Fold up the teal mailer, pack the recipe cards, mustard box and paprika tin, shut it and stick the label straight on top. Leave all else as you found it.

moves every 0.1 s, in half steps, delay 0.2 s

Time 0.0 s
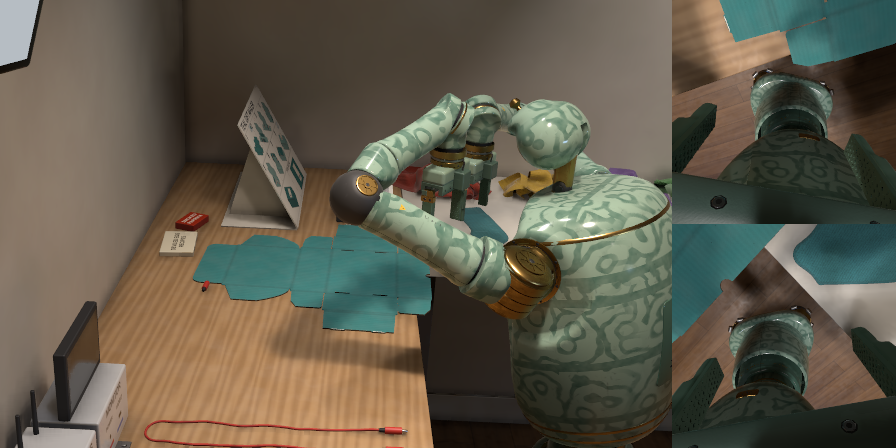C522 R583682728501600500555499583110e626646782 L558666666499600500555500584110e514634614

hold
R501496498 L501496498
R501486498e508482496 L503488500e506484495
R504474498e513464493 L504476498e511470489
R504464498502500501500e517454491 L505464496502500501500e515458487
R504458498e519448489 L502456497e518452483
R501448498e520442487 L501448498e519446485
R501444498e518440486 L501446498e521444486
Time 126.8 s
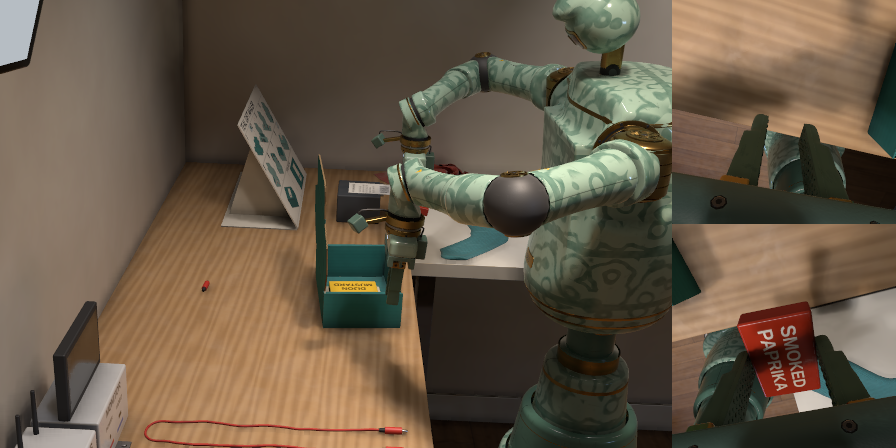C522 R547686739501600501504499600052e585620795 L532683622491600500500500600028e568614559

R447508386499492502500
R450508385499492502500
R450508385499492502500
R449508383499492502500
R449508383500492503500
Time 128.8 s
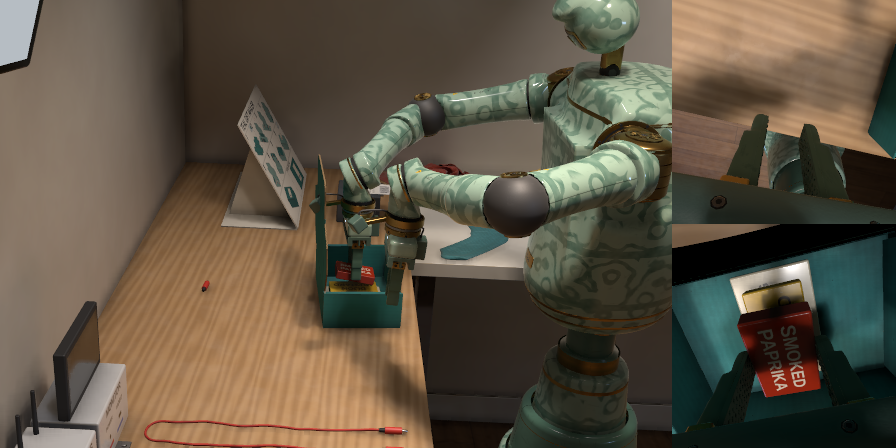C522 R518704686500600500492500600052e555634746 L532683622491600500500500600028e569614559

hold
hold
R500496500
hold
hold
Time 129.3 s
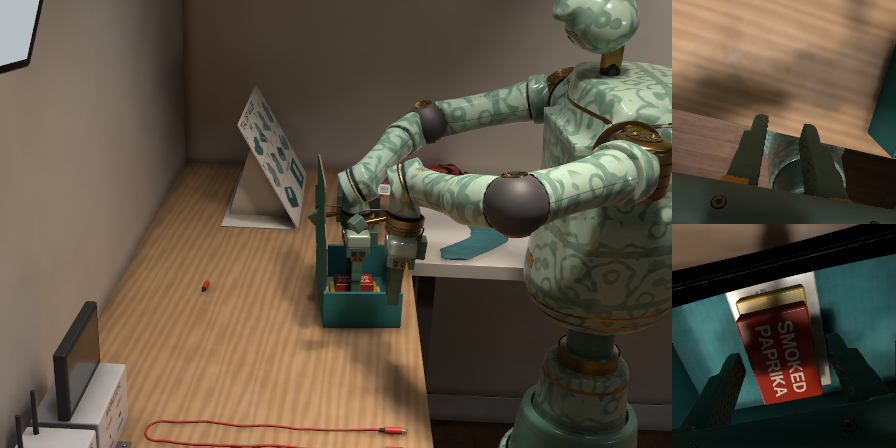C522 R518709687500600500492500600070e556636745 L532683622491600500500500600028e569614559

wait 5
R502498501
hold
hold
hold
R510462500 L491508548500496500500
R519428505499498502500 L483518598500494500507
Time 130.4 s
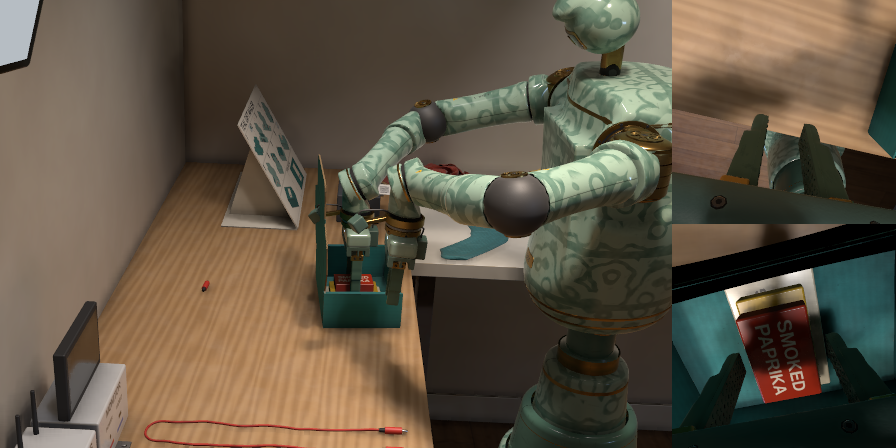C522 R518708687500600500492500600070e556635745 L532683622491600500500500600028e569614559

R527424518495486509500 L478522624500494500500
R531444532491472515494 L478522624500494500505
R535460540487458523500 L479520623500494503500
R531474549485448529488 L482518612500494503507
R517480563483444532500 L488512574502494501500
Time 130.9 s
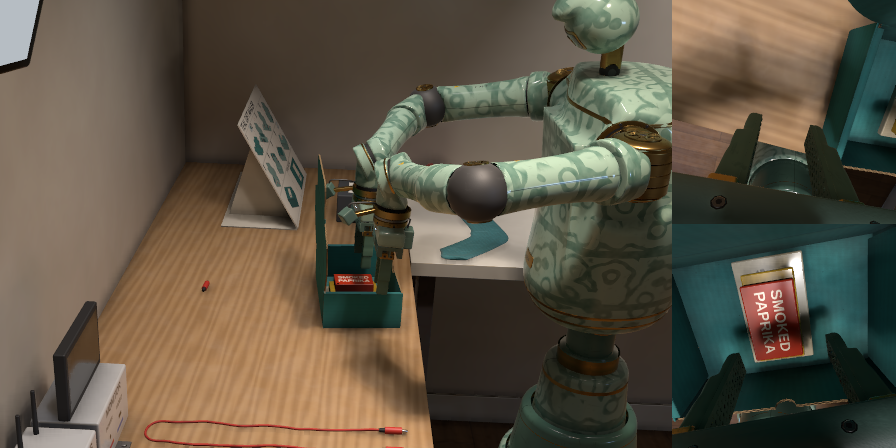C522 R523694691492600495479503598064e559628761 L527688647492600499495501600038e554616585

R497480573481444531489 L495504529502498501500
R480480575481444531500
R467482576483444532490
R456484580483444532500
R447486578483444532489
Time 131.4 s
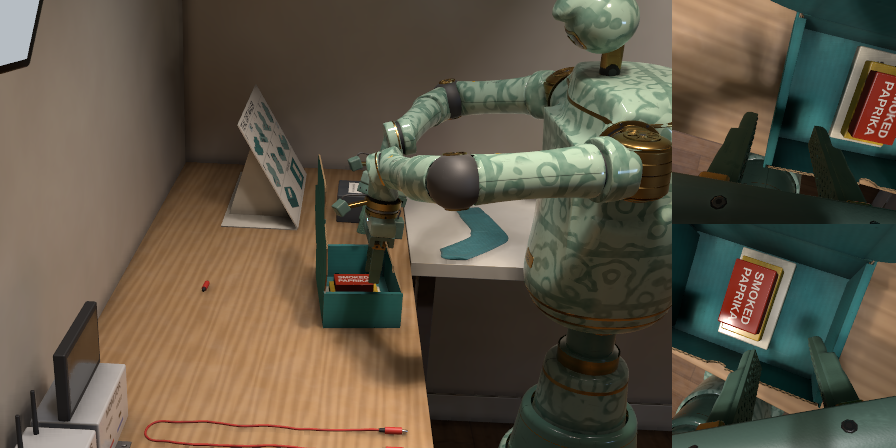C522 R524688708472591470433504574032e579632788 L525690659491600499492500600045e552618594

R438486574483444532500
R429486572484442533479
R425486571483442535500
R430488565483446532500
R458492538489466521500
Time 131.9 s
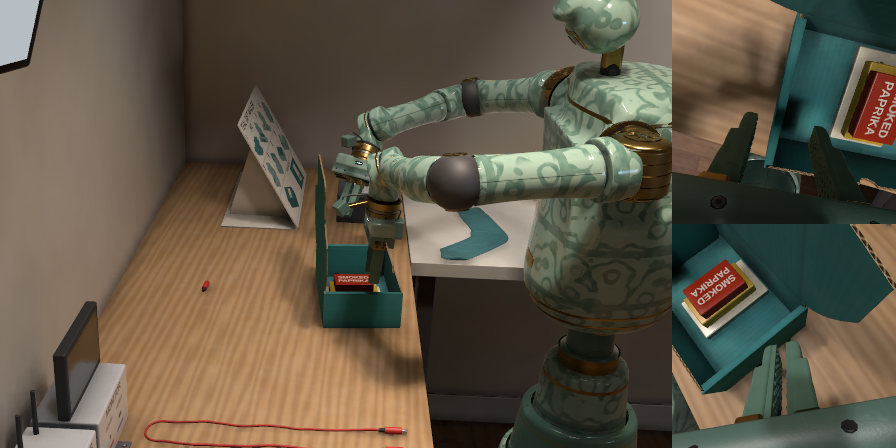C522 R508684728471575441406489533000e587635793 L525690659491600499492500600045e552618593

R486496512
R501496498500498503500
hold
R496502499499500502500 L500504500
R462504491496500502500 L500530497500498500500
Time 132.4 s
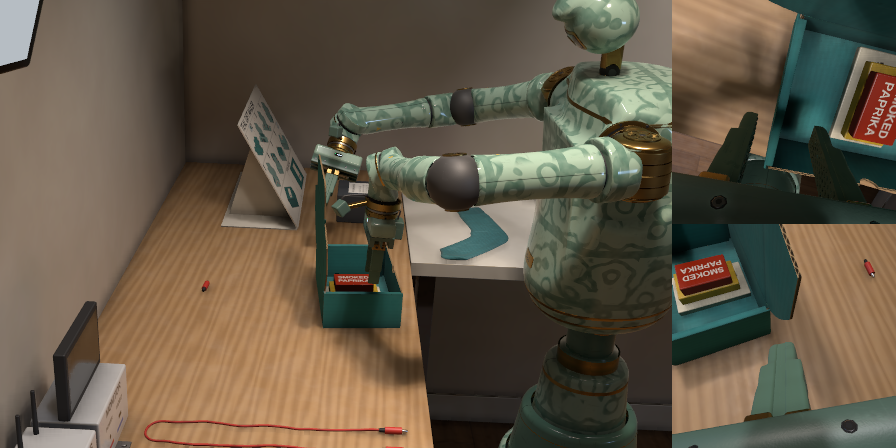C522 R500683735474567431403478515000e584638790 L525690659491600499492500600045e552618594

R432506480493500502500 L501556496500498500497
R431506462488500499500 L500574497500498500500
R451504449484496495500 L501574498
R480500441482492494500 L503550500
R502498441483490492500 L503524500502500501460
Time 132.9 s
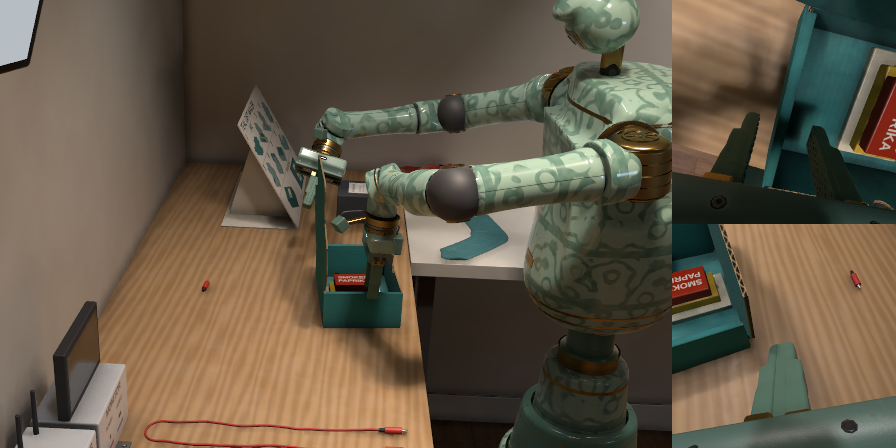C522 R488684730475562426403480515000e572641776 L524702659492600499491500600042e552627595

R527498465490484487500 L502512501500500500460
R543498490498478483532 L500508500500500500488
R545498497501476483500e491500483
R539500485502478484540e491506478
R526498467501486488540 L501508498
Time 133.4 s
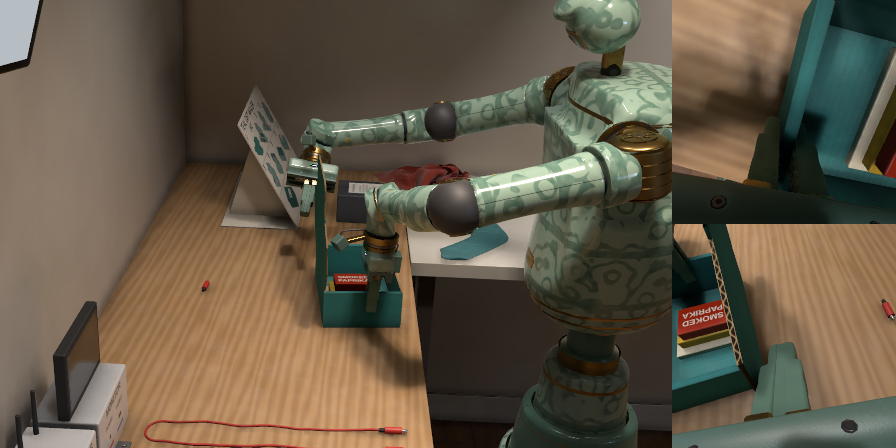C522 R492684721493557418400491503000e567642768 L524707659491600500491500600009e553629595

R514496453502492494540
R509494446500496497540
R507494442500496497540
R509496436500496497514
R507500435500496497500
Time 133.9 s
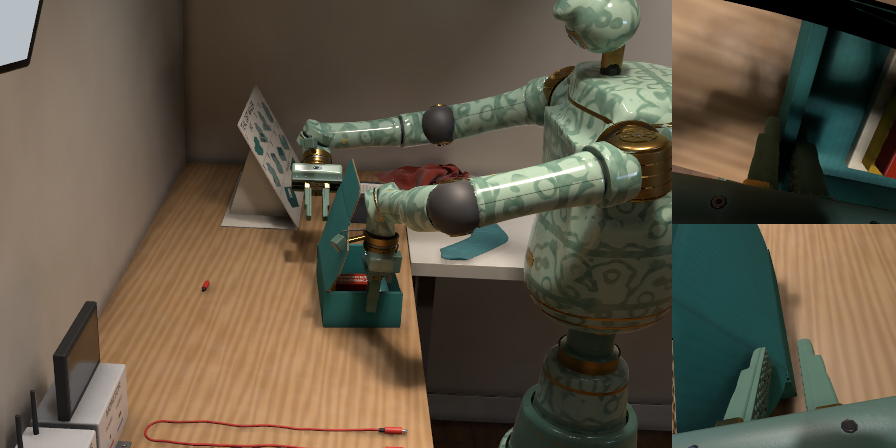C522 R497683713504558418400498494048e566643765 L525707659492600500493500600009e553629595

R507502455
R503504477498500499460
R503506487498500499460
R500506490498500499460
hold
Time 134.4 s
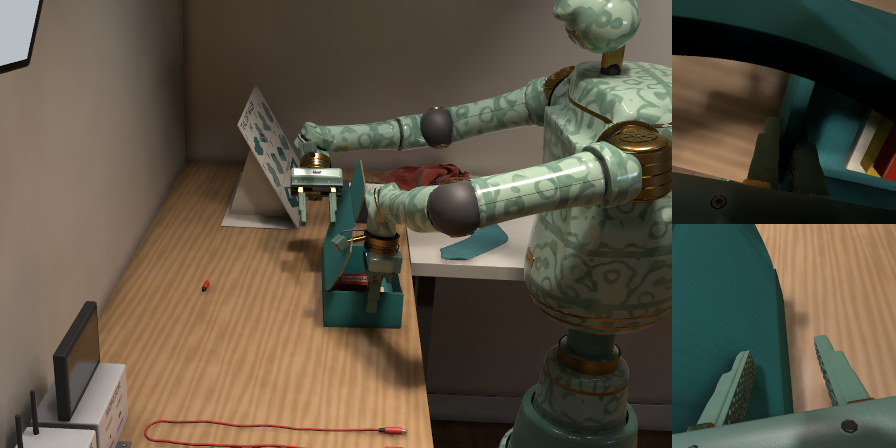C522 R498683702508558419400500491024e564644761 L525707659492600500493499600009e553629595

hold
hold
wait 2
R490504530499506504500
R481506561500510507500
R477506579500512507500
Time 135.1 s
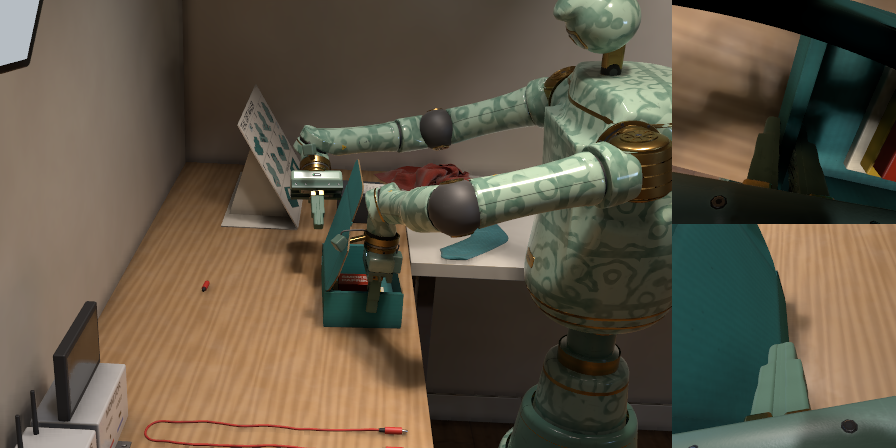C522 R498683701508558419400500490000e564644761 L525707659492600500493499600009e553629595

R477506576500512507500
R477506573500512507500
R480506568500510507500
R487504543499506504500
R493500515 L498508499
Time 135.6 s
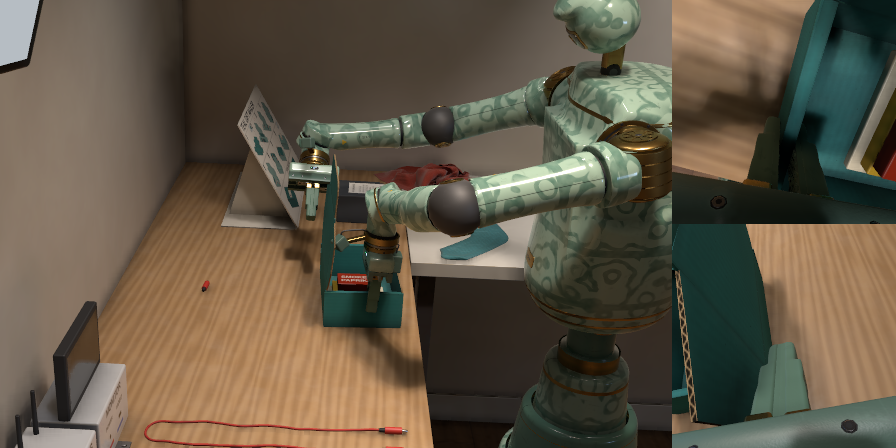C522 R492685721496557418400494501000e566643766 L525707659492600500492499600009e553629595

hold
hold
hold
hold
R497502500
hold
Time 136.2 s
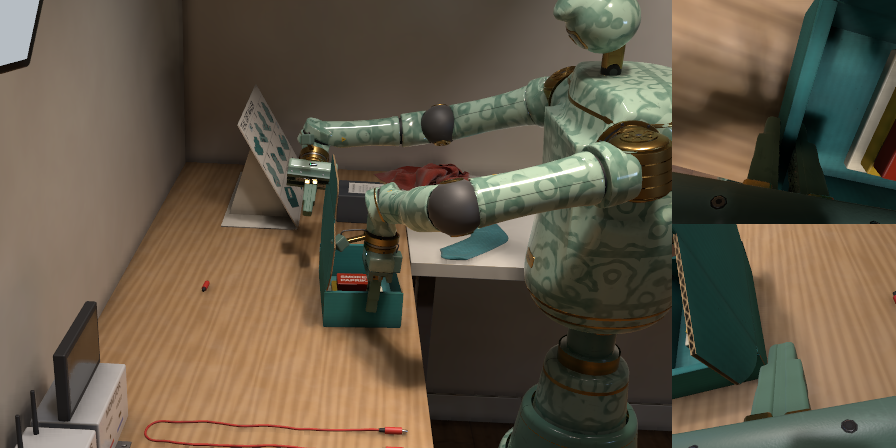C522 R491685725493557418400492502000e566643765 L525707659492600500492499600009e553629595

R498502499
hold
hold
hold
R515498504500496497500
R530496508500490493531
